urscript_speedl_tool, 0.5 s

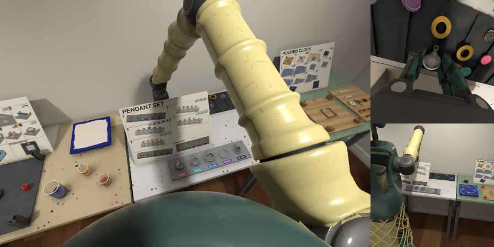R -130 762 693, 1 100 0, 95 -1 30, 39. Base. Head -16 51. Camera 1637, 0 78 63, 100 0 0

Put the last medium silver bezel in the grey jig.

speedl(in_tool([0.015, 0.189, -0.068, 0.00, 0.00, 0.00]), a=5)
rq_move(179)
set_base([0.000, 0.000, 0.000])
set_head([0.00, 0.00])
